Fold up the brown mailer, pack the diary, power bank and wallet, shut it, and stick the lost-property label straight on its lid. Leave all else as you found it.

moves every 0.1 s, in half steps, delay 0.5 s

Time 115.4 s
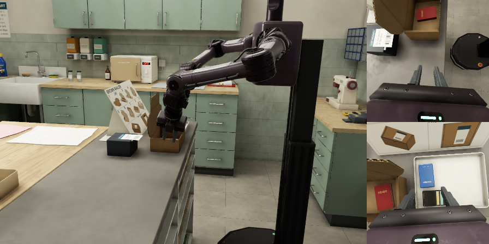C515 R485608675460591505511500599067e551513729 L486601564488586549597521486030e559519498

R500500500
hold
hold
R503498500
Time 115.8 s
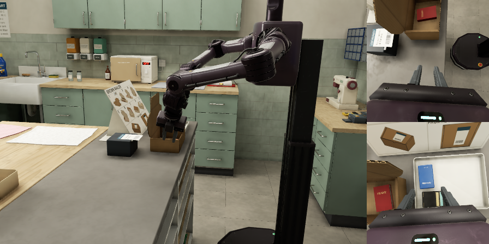C515 R485608675460591505511500599067e552513729 L486601564488586549597521486030e559518498

hold
R501502501500500500497
R487520502500500500497
R473538506
R468546506499498501500
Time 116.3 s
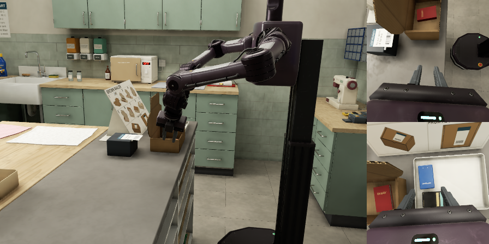C515 R485608675460591505511500599067e551513729 L486601564488586549597521486030e559519498

R469544505
R483536504
R497530503e489512482
R503526503
